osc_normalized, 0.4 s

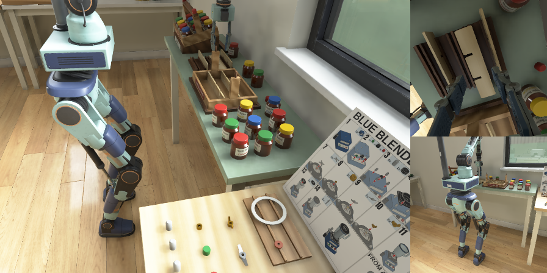R 580 184 906, 0 0 -100, 100 -1 0, 51. Base. Camera 243 -1146 1395, 17 78 -60, 98 -18 4

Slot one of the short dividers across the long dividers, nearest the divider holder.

[-0.008, 0.014, -0.085, 0.008, 0.000, 0.095, 0.26, 0.000, 0.000, 0.000]
